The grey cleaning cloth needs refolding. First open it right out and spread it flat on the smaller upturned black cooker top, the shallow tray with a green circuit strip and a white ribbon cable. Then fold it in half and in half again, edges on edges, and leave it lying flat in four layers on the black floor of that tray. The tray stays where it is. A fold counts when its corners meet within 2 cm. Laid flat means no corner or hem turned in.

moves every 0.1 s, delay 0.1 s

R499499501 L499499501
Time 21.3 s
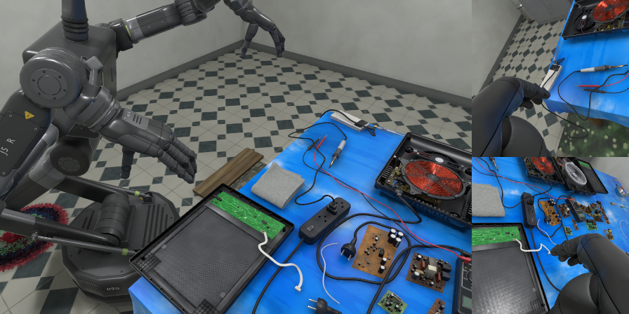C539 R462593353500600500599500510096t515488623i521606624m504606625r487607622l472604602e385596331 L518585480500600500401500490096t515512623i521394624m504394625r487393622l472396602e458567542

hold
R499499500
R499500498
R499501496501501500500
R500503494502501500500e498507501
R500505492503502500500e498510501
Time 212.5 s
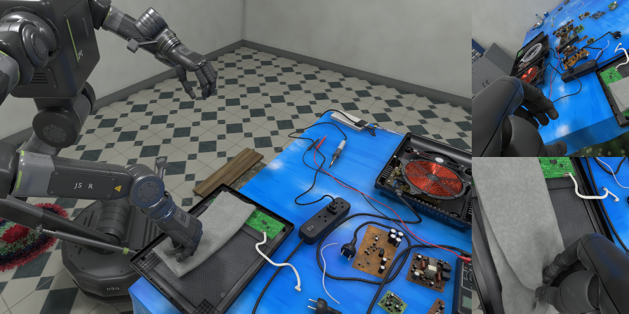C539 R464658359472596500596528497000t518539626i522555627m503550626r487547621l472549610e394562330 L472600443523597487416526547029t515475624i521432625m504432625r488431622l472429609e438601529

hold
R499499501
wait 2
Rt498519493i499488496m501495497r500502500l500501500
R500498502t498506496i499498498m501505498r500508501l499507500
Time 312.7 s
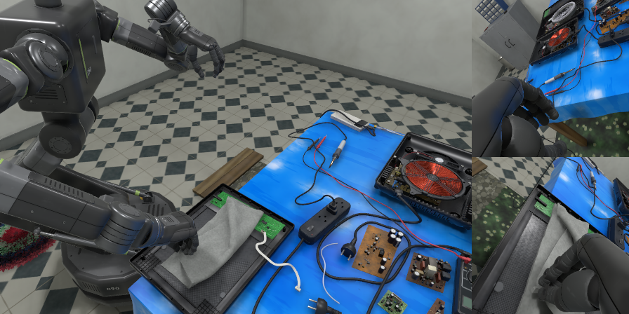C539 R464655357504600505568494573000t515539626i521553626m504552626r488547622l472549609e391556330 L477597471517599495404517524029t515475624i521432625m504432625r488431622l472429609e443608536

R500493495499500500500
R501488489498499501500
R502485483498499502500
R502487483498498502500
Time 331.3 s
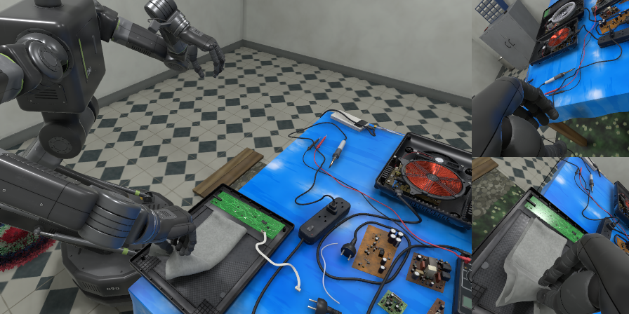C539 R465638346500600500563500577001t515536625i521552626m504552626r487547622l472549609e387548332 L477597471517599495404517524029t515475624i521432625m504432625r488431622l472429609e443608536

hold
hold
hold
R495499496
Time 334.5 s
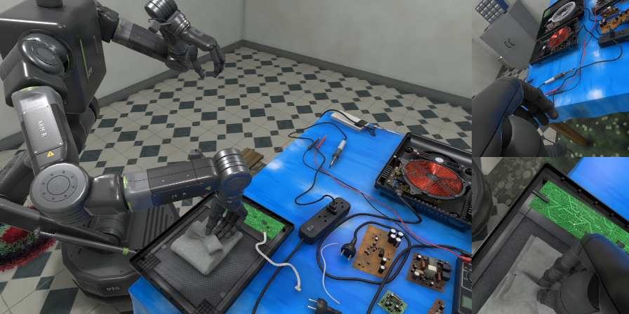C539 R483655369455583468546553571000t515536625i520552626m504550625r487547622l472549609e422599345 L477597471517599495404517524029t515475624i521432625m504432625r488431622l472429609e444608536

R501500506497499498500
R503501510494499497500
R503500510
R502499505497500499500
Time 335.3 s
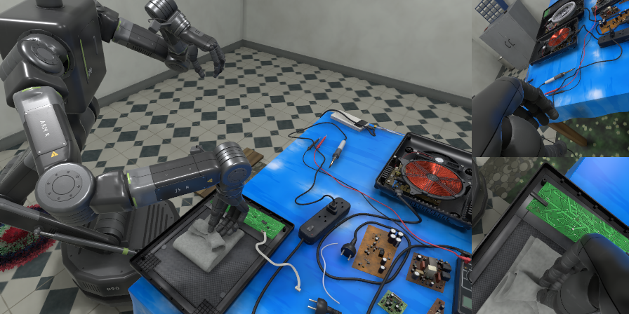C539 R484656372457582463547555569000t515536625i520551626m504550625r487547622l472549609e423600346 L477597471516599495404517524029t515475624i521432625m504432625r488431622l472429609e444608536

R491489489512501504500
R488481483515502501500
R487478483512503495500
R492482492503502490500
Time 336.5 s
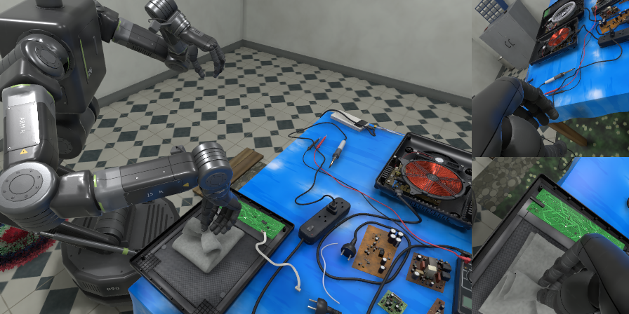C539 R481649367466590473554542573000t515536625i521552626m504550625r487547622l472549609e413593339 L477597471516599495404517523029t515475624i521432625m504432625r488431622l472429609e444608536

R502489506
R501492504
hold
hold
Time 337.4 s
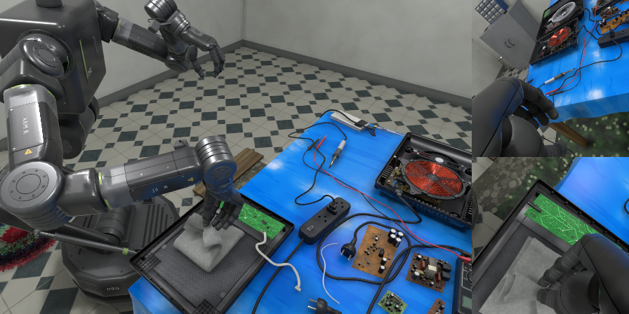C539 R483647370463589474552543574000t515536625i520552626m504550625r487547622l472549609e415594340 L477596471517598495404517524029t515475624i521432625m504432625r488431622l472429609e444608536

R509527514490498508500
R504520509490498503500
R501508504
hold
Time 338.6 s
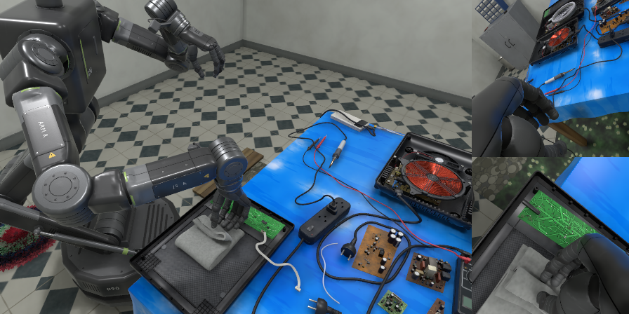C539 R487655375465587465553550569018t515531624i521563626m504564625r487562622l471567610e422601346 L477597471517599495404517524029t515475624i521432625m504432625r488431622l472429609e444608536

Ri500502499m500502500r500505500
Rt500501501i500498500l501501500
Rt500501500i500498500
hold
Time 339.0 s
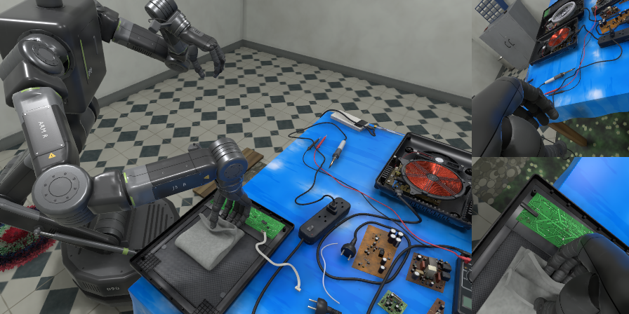C539 R487655375465587466553549570027t515526625i521568625m504568625r487568622l472570609e422601346 L477597471516599495404517524029t515475624i521432625m504432625r488431622l472429609e444608536

hold
hold
R510495513505500503500
R520490524509500507500
R523482527512501510500
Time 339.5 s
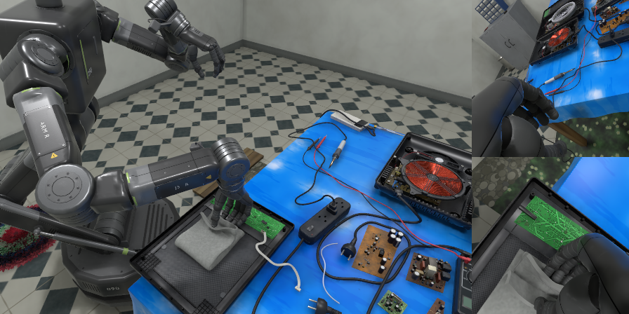C539 R489655378463587469552547571026t515526624i521567625m504568625r487568622l473570609e423601347 L477597471517599495404517524029t515475624i521432625m504432625r488431622l472429609e444608536

R516476519512501510500
R509472509513501511500
R504471503514501512500
R503471501514501514500
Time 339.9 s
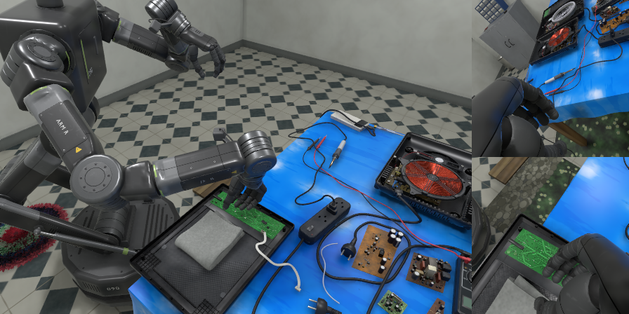C539 R495646384450585483546542578026t515526624i521567625m504568625r487568622l473570609e434602355 L477597471516599495404517524029t515475624i521432625m504432625r488431622l472429609e444608536

R502473501513500513500
R502481502509500509500
hold
hold
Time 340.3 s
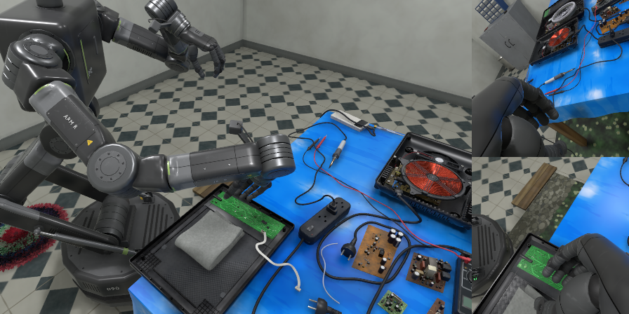C539 R496638385438579496541536584026t515526624i521567625m504568625r487568622l473570609e441599360 L477597471516599495404517524029t515475624i521432625m504432625r488431622l472429609e444608536

hold
R492503498499499493500t500497500i500503500m500503500r500503500l500503500
R486507495499499486500t500491500i500509500m500508500r500509500l500509500
R481509493499498482500t500489500i500512500m500511501r500511500l500511500
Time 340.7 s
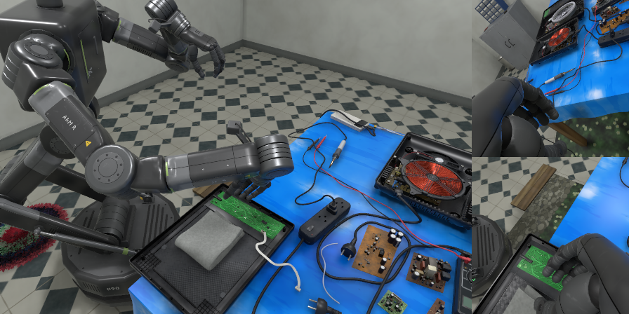C539 R495639385442581495542535584029t515525624i521569625m504569625r487570622l473571609e441599360 L478597471516599495404517524029t515475624i521432625m504432625r488431622l472429609e444608536

R481508493499498481500t500491500i500509500
R481508494499498481500i500504500
R481509494499498481500
R482511494500497482500l500501500
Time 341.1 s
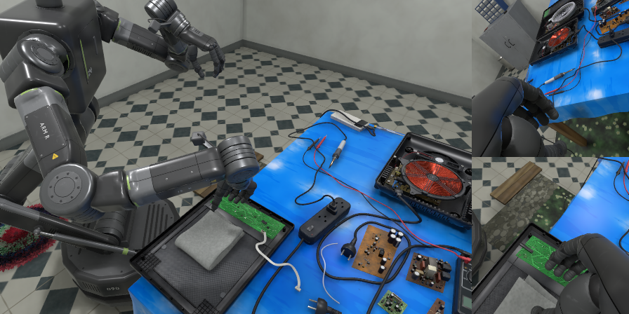C539 R489643382464593493547525585049t515515624i521579625m504579626r487579622l473581609e425601348 L477597471516599495404517524029t515475624i521432625m504432625r488431622l472429609e444608536

R482512494501496482500
R483514494502495483500
R483516494504494483500
R484518494505493483500
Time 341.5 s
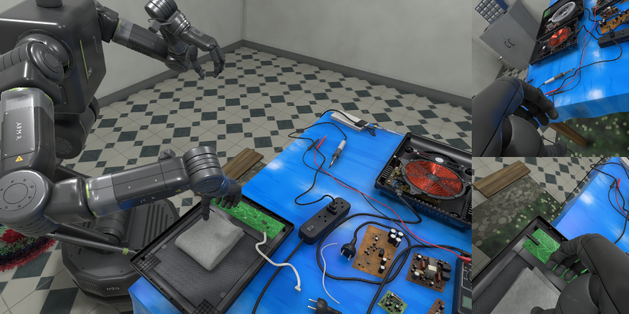C539 R483648379487599493547513587050t515514624i521579625m504579626r487579622l473582610e409598339 L477597471516599495404517524029t515475624i521432625m504432625r488431622l472429609e444608536

R485518495504493484500e471478486
R490511497502495489500e483485492
Re493493497
R499500500
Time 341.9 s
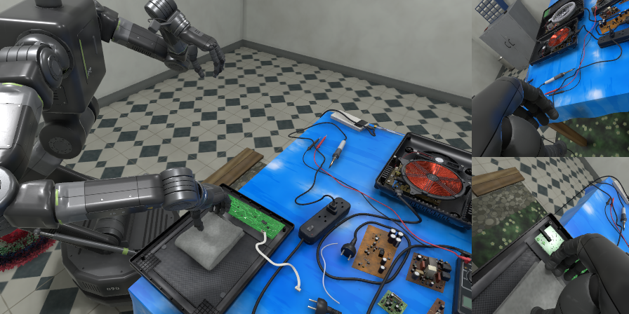C539 R479654378505600497541501591050t515514624i521579625m504579626r487579622l473582610e398591334 L477596471517599495404517524029t515475624i521432625m504432625r488431622l472429609e443608536

hold
hold
hold
R500502502
R500505502501500501500
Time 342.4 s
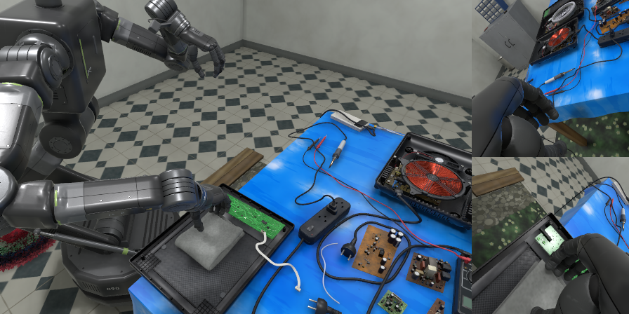C539 R479654377505600497541501591050t515514624i521579625m504579626r487579622l473582610e398591334 L477597471516599495404517524029t515475624i521432625m504432625r488431622l472429609e443608536

R500507502
R499505502
R499504502
R499503501
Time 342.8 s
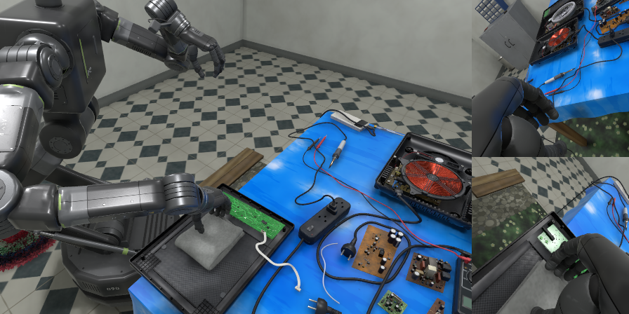C539 R480657378504600498541500591050t515514624i521579625m504579626r487579622l473582610e398593334 L477597471516599495404517524029t515475624i521432625m504432625r488431622l472429609e443608536

hold
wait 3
R499500501
hold
R500501501500499499500
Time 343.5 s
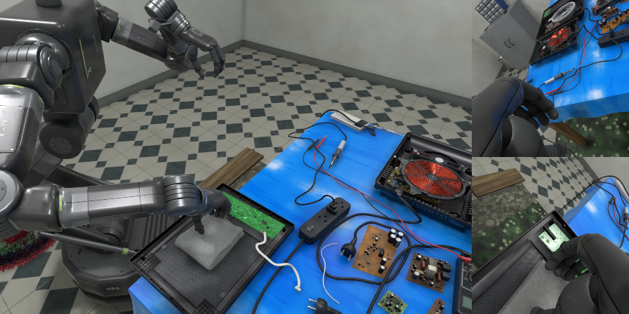C539 R479658378504600498541500591050t515514624i521579625m504579626r487579622l473582610e398594335 L477597471517599495404517524029t515475624i521432625m504432625r488431622l472429609e443608536

R500501501
R499502501
R499502500
R499502500m501501499
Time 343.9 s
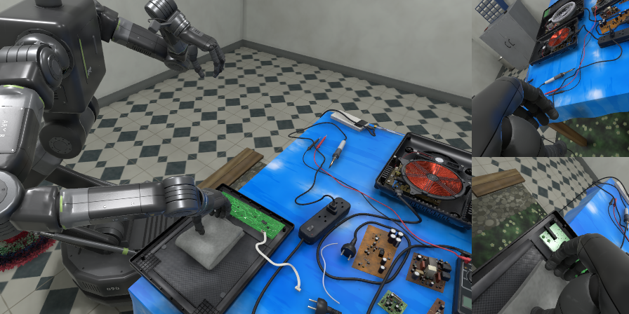C539 R480659378505600498540500592050t515514624i521579625m504579626r487579622l473582610e398595335 L477597471517599495404517524029t515475624i521432625m504432625r488431622l472429609e443608536

hold
R499501501
hold
hold
R500499501m500501501
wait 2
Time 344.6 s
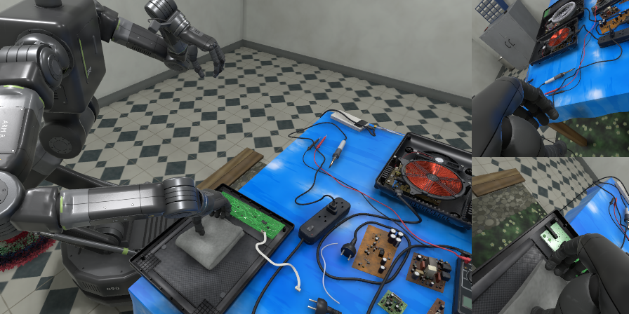C539 R480659378505600498540500592050t515514624i521579625m504579625r487579622l473582610e398595335 L477597471517599495404517524029t515475624i521432625m504432625r488431622l472429609e443608536

Ri500501500
hold
Rm499501501
hold
R498499500
Rm500501500
R498500499
R498500499499501500500
R497500499
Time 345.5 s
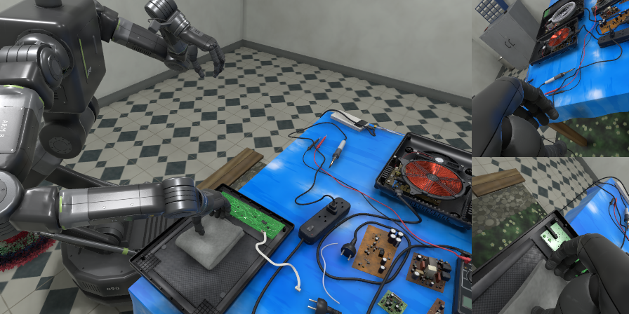C539 R479659378505600498540499592050t515515624i521580625m504580626r487579622l473582610e398595335 L477597471517599495404517524029t515475624i521432625m504432625r488431622l472429609e443608536

R497500499
Ri500499500
Rm500499499
Rt501498500
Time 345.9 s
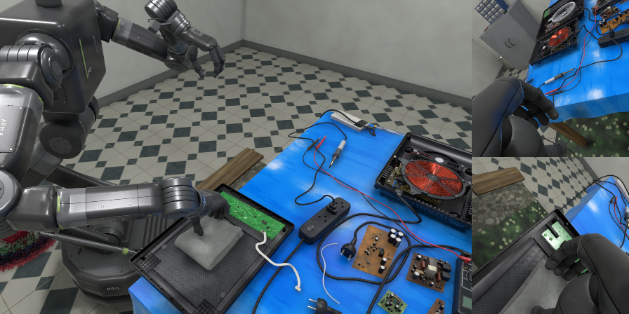C539 R479659377505600498541500591050t515515624i521579625m504579625r487580622l473582610e397594334 L477597471517599495404517524029t515475624i521432625m504432625r488431622l472429609e443608536

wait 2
R498500499
R497500499500500501500
R497500498i501500500m500500501
R497499498
R497499498m501500501
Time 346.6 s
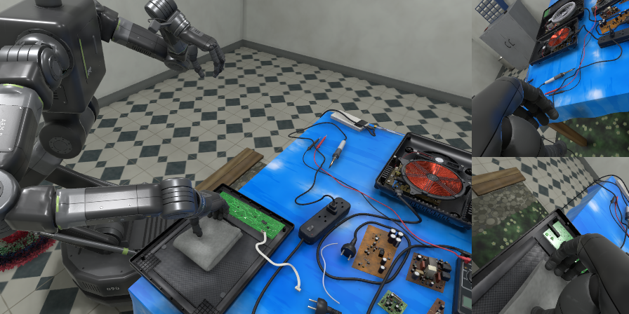C539 R478659377504600498541500591050t515514624i521579625m504579625r487580622l473582610e397593334 L477597471517599495404517524029t515475624i521432625m504432625r488431622l472429609e443608536

R498499498
R498500499
hold
R499500500i499500500
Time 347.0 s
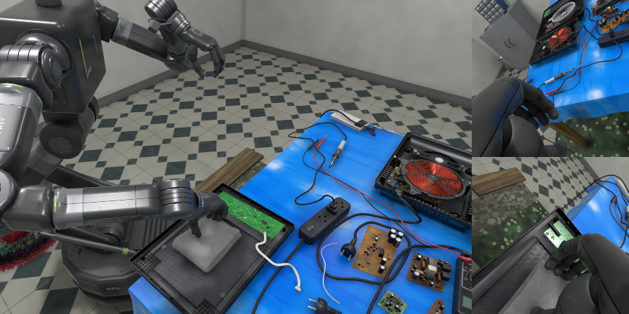C539 R478659376504600498541500591050t515514624i522579625m505579626r487580622l473582610e397592334 L477597471517599495404517524029t515475624i521432625m504432625r488431622l472429609e443608536

hold
Rm499500500
R499499500
R499496500
R499493501
R500492501
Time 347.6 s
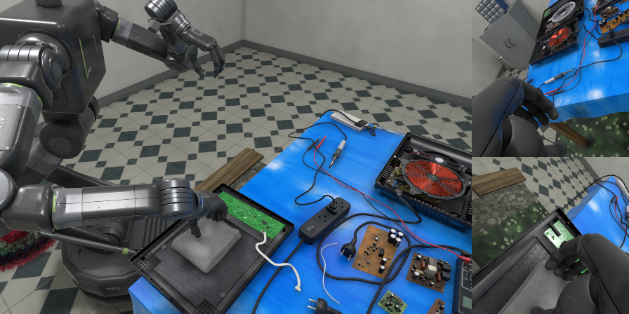C539 R477659376504600498541500591050t515514624i521579625m504579626r487580622l473582610e396592334 L477597471517599495404517524029t515475624i521432625m504432625r488431622l472429609e443608536

R499486501
R499476501499499502500t499500500
R497468500498499504500t500501500
R495464499497500505500
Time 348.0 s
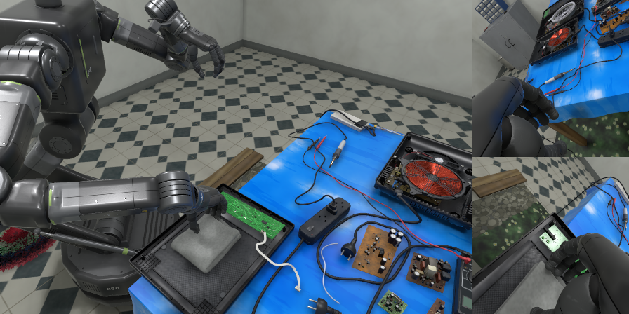C539 R477653376503600497540502591051t515514624i521579625m504579626r487580622l473582610e397588333 L477597471517599495404517524029t515475624i521432625m504432625r488431622l472429609e443608536

R490466496497501505500
R485470495498500503500e503431494
R482474494498499502500
R481475491498500501500
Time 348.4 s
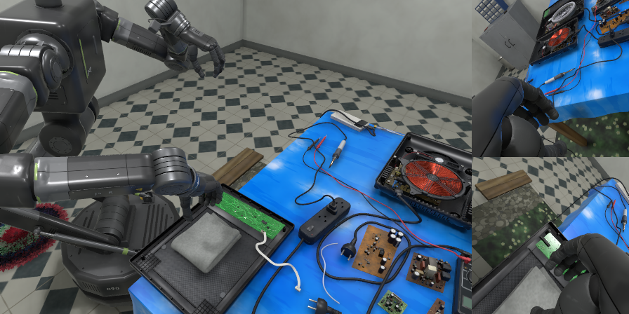C539 R473641374497600494540507591050t515514624i521579625m504579626r487580622l473582610e397574330 L477597471516599495404517524029t515475624i521432625m504432625r488431622l472429609e443608536

R476470488498500501500
R469463484497501501500
R462457482496501502500
R460456482496500502500
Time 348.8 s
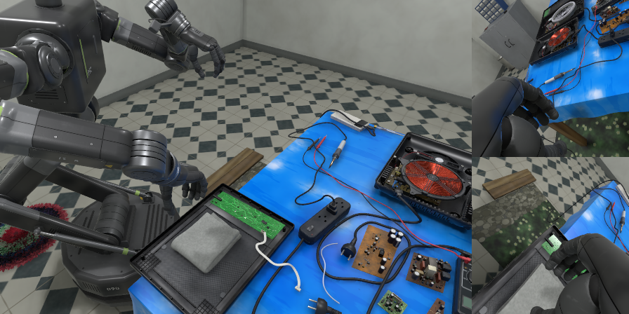C539 R464629369496599490540511591050t515514624i521579625m504579626r487580622l473582610e395544333 L477597471516599495404517523029t515475624i521432625m504432625r488431622l472429609e443608536

R470468487497500502500
R484483494
hold
hold
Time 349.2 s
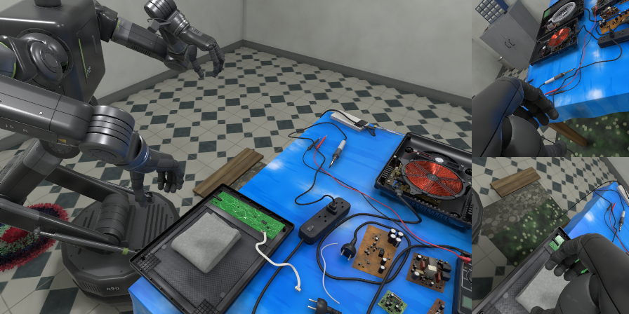C539 R454619365495599487540514590050t515514624i521579625m504579626r487580622l473582610e383530338 L477596471517598495404517524029t515475624i521432625m504432625r488431622l472429609e443608536

hold
R500499501
hold
hold
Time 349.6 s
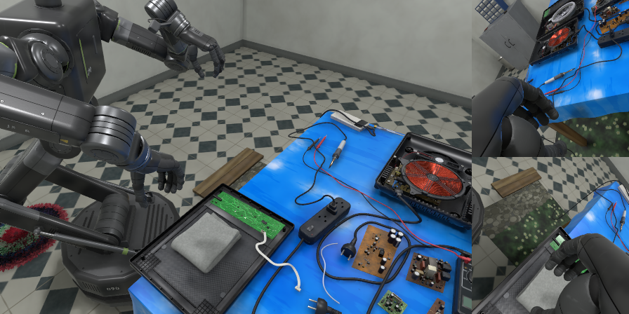C539 R454619365494599487540514590050t515514624i521579625m504579626r487580622l473582610e383530338 L477597471517599495404517524029t515475624i521432625m504432625r488431622l472429609e443608536

hold
hold
hold
hold
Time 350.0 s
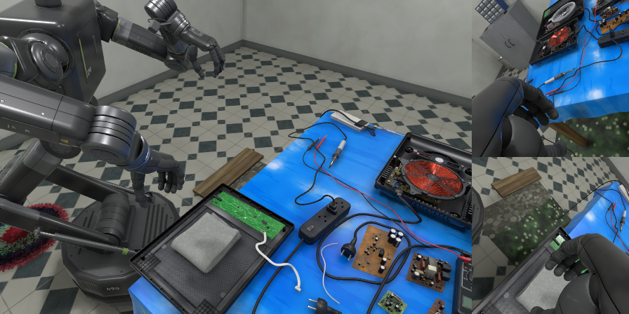C539 R454619365494599487540514590050t515514624i521579625m504579626r487580622l473582610e384530338 L477597471517599495404517524029t515475624i521432625m504432625r488431622l472429609e443608536

hold
hold
hold
hold
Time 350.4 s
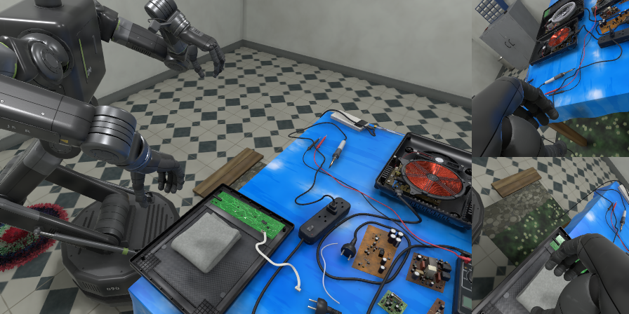C539 R454619365494599487540514590050t515514624i521579625m504579626r487580622l473582610e384530338 L477597471517599495404517524029t515475624i521432625m504432625r488431622l472429609e443608536

done
